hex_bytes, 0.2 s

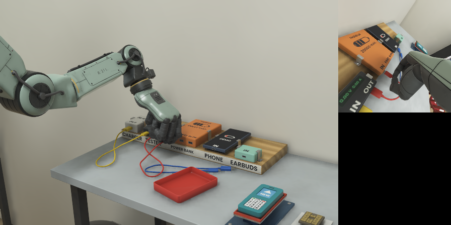R -34 500 1198, -8 100 3, 81 8 -58, 0, tips 22 47 129, 25 62 131, 8 54 76, -13 51 67. Base. Camera 543, -1 32 95, 100 3 0

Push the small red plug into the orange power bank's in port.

82E7FC7FD800800800FEB800800800800800800800800800800800800800800800
